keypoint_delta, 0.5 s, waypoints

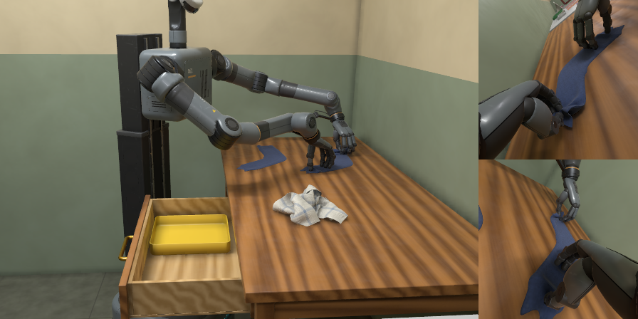R 316 559 1795, 1 100 1, 77 -1 64, 57, tips 16 7 123, 27 81 125, 6 80 125, -16 80 121. L 454 560 2016, 2 100 -3, -42 3 91, 2, tips 19 -45 116, 25 -61 121, 6 -66 122, -15 -71 121. Base. Camera 1376, 0 29 96, 100 -1 0

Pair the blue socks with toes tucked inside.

R506503505514500511488500489t501508500i499490500m500490500r500491500 L504501495502499495498499503t501488497i499513497m500511499r501512500 B500500500
